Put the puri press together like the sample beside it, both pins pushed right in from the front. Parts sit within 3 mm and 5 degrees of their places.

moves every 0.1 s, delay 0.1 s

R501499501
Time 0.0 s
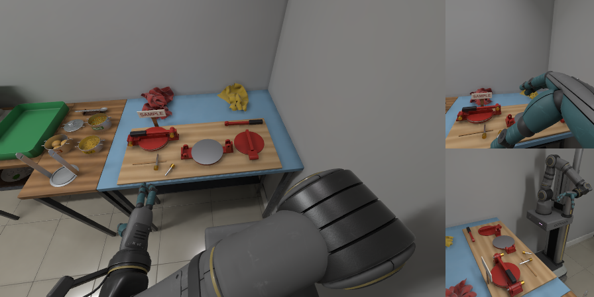C552 R451599287448559562548461578081t513490603i518589604m503590605e528546263

R501497501
R501491501e500491500
R501481501e500482500
R501472501e501474500
R501466501e502471501
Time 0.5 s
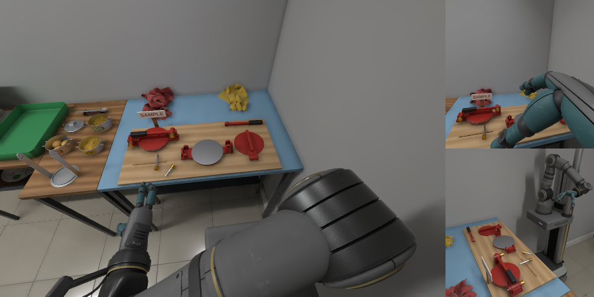C552 R450598287447559561548461579081t513490603i518589604m503590605e528544264

R501466501e502471501
R501468501e501471500
R501470502e500471500
R501472502e499471500
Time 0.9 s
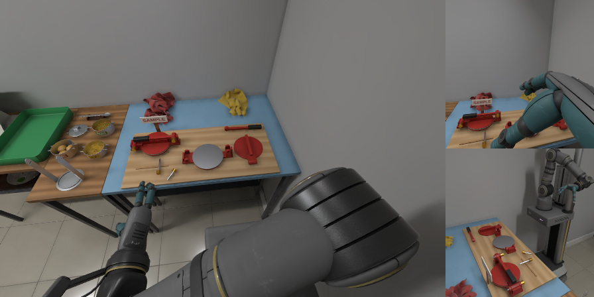C551 R452594289447559561548461579081t513490603i518589604m503590605e531542266

R501476502e497471499
R501484501e497478499
hold
hold
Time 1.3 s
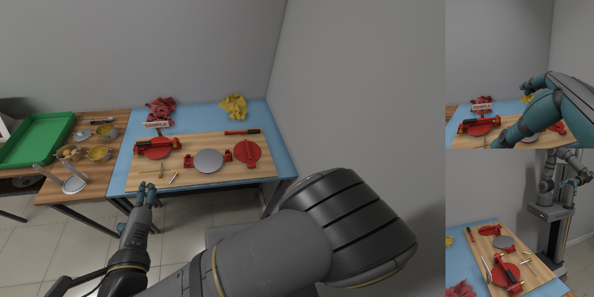C551 R452595288447559561547461579081t513490603i518589604m503590605e530541264

hold
hold
B503502500
B514506499
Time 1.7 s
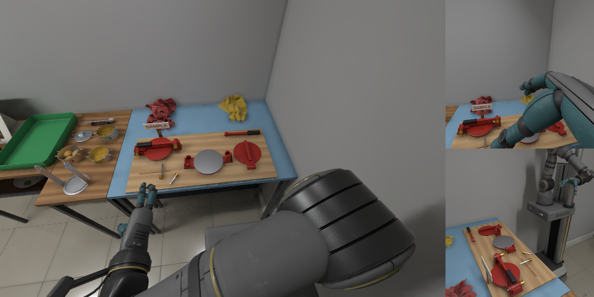C552 R450598287447559561547461579081t513490603i518589604m503590605e528545264

B529513497
B539517496
B538517497
B527512498
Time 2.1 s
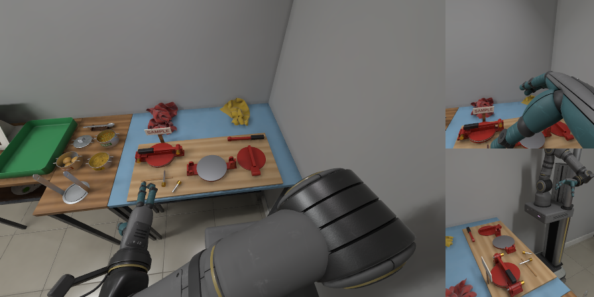C552 R449600291448559562548461578081t513490603i518589604m503590605e526546266

hold
hold
hold
hold
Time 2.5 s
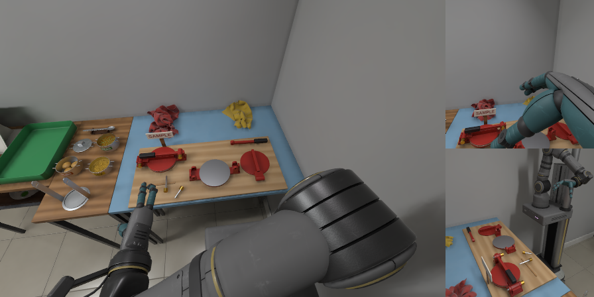C552 R450598286447559562548461578081t513490603i518589604m503590605e527545262

hold
hold
hold
R494502510499499499500t500501500i500499500m500499500
R486504520497499497500t500506501i500494501m500493500
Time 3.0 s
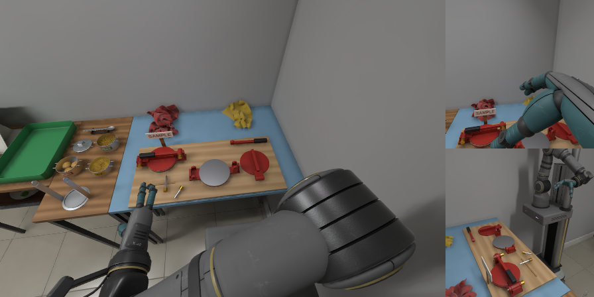C552 R449598286447559561548461579081t513490603i518589604m503590605e527545263

R475508534496498495500t500511501i500489501m500488500
R468511544494497494500t500515501i500486501m500488500
R464515553492495492500t500513500i500488500m500488500
R463518559491494490500t500511500i500489500m500488500
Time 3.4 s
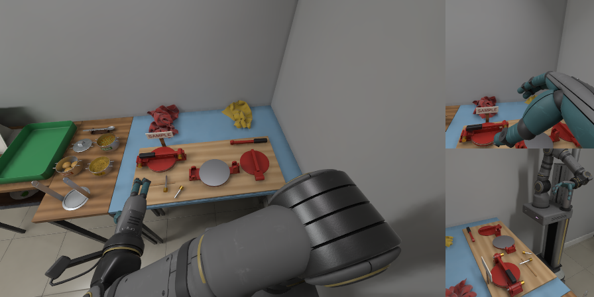C552 R442601296450564558545462581062t513502605i518576606m503578605e522545263

R466521563490493489500t500512500i500489500m500488500
R469524565490492488500t500506500i500494500m500489500
R476527567489490487500t500504500i500495500m500495500
R483530567489488485500t500503500i500497500m500497500
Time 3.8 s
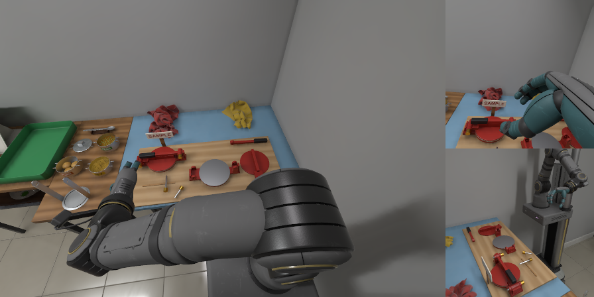C552 R431608314455576547534466588038t513513605i518565606m503564605e514547266

R492532566489486484500t500500499i500499500
R501534563490484484500t500506499i500495499m500497499
R510534558491482485500t500501500i500499500m500499500
R518534554491481486500t500504500i500496500m500498500
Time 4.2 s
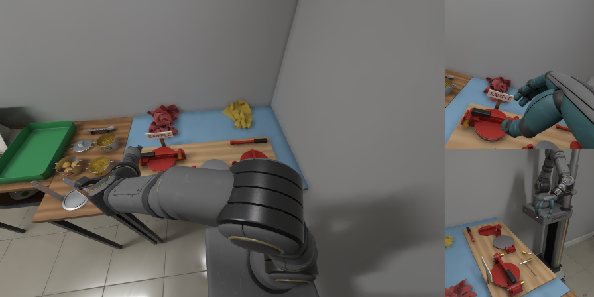C552 R428619333463587532516472595032t513517604i518561605m504561605e509550271

R525533548492479486500t500500501i500501500m500501500
R531533543494479487500
R536531539495477489500t500499500m500501500e503501516
R541531535496477490500
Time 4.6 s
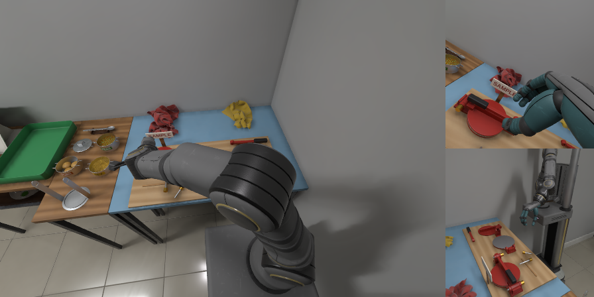C552 R436630348472594517491480598031t513517605i518561605m504562605e509550277

R544529531496476491500
R547529528497476492500
R549527526497475494500e520502529
R551526523498475495500e522503532
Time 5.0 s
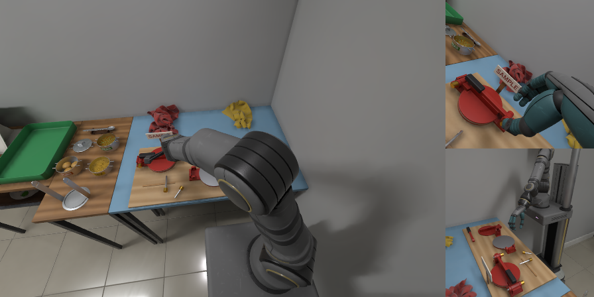C552 R449639357478597507465486593032t513517604i518561605m504562605e512551284

R554525521497475496500
R556524519497475496500
R557524517497475497500
R558524516497475497500
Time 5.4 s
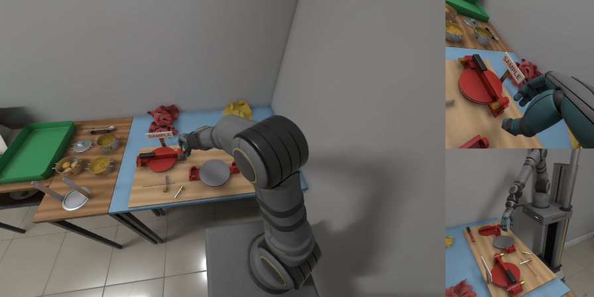C552 R465647363482598499441490580032t513517604i518561605m504562605e517553293

R559523515497475498500
R561522514496475499500
R562521512496474499500
R563520511495474499500
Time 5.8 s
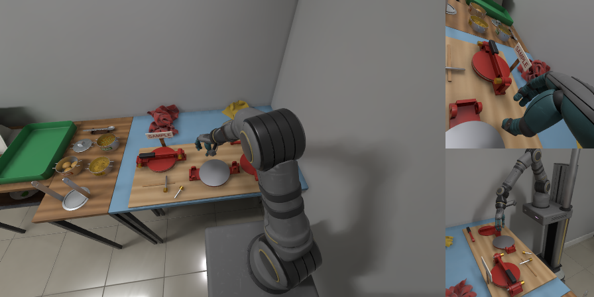C552 R483654368486599492421494561032t513517604i518561605m504562605e521557303

R563519511495474499500
R564519510495475499500
R565518509495475500500e517534535
R566518508494475500500
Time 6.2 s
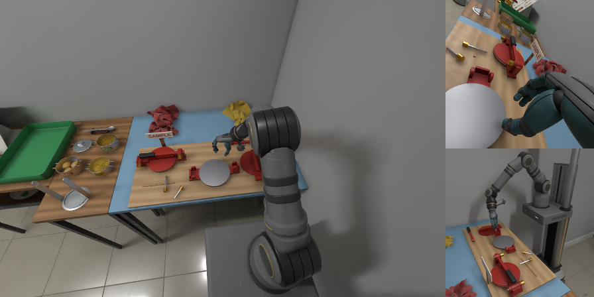C552 R503660371490598484407497538032t513517604i518561605m504562605e526566314

R567517507494475499500
R567517507494475499500
R565516506494477499500
R562514505494478499500
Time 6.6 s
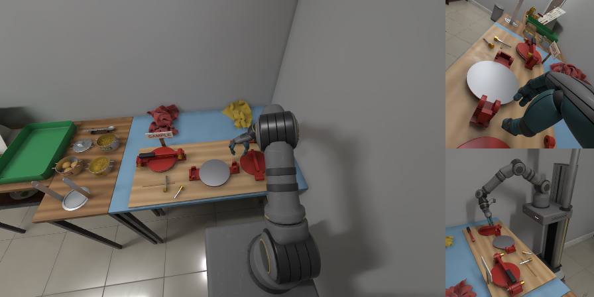C552 R523666373496597476401499512032t513517604i518561605m504562605e534579324

R554512504495481499500
R545510503496484499500
R530506502497490499500
hold
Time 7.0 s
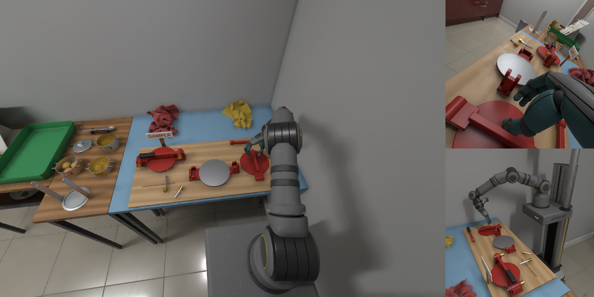C552 R540669374502595470400500491032t513517604i518561605m504562605e541591328

hold
hold
hold
R500500500
R500502500
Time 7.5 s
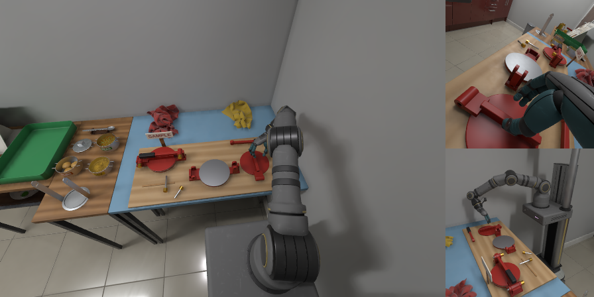C552 R543670374504595469401500488032t513517604i518561605m504562605e542593328

R498510501
R495520501
R494529501500499500500
R494534499
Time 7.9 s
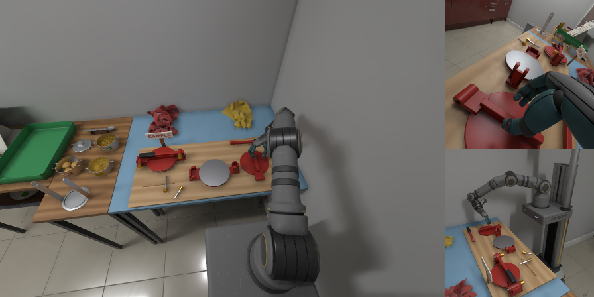C552 R542673374504595469401500489032t513517604i518561605m503562605e542594329

R496532498
R498528497
R499518498
R500510499
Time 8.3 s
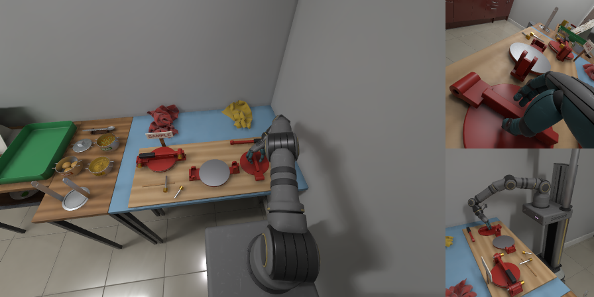C552 R540684374504595469401500488032t513517604i518561605m504562605e542602330

hold
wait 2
Rt500503500i500498500m500497500
Rt500505500i500496500m500495500
Ri500496500
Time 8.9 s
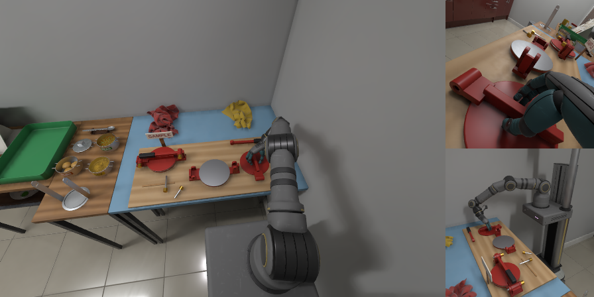C552 R540685374504595469401500488030t513518604i518561605m504560605e542602330

Rt500504500i500496500m500495500
Rt500504500i500496500m500495500
Rt500504500i500496500m500495500
Rt500504500i500496500m500495500
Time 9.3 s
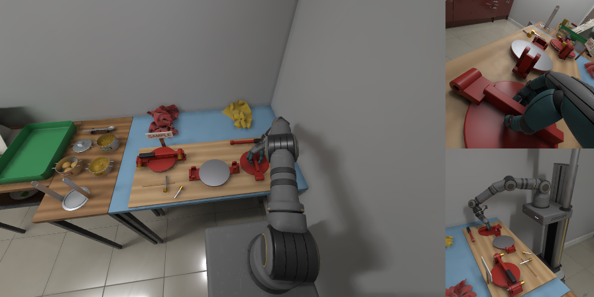C552 R540685374504595469401500488019t513523604i518555605m504554605e542602330

Rt500504500i500495500m500495500
Rt500504500i500495500m500497500
Rt500504500i500495500m500501500
Rt500504499i500497499m500497499
